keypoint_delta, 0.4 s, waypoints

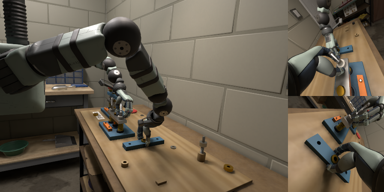R 19 328 686, 0 100 0, -47 0 89, 38, tips 13 13 105, 20 64 106, 6 64 106, -8 34 55. L -88 241 771, -14 95 -28, -85 3 52, 29, tips 12 -17 105, 20 -58 105, 6 -60 106, -9 -36 47. Base. Camera 353, 1 19 98, 100 -6 0

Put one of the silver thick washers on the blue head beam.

R500500500492500516509500484t502527493i499487497m499486496r500500498 L528494545496502506523501503t501505500i500492500m500493500r500503508 B500500500
